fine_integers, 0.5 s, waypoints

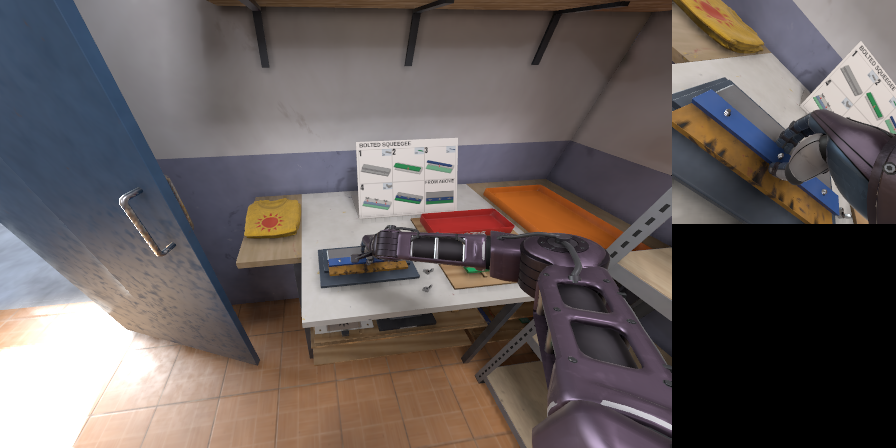R 592 -173 49, 12 -1 -99, 99 -2 12, 19, tips 12 24 105, 20 56 105, 5 56 105, -8 34 51, -17 34 46. Base. Camera 137 -14 555, 78 -11 -62, -14 -99 0
59215,-17279,4877,21751,21411,1231,1940,1211,2436,10459,1973,5628,10536,498,5644,10491,-802,3369,5111,-1733,3381,4614,0,0,0

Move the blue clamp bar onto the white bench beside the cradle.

59239,-17332,7264,22334,22007,-19,489,1531,5048,9384,1818,4314,10140,448,4547,10053,-800,3415,4889,-1757,3372,4300,-11,-1,-4
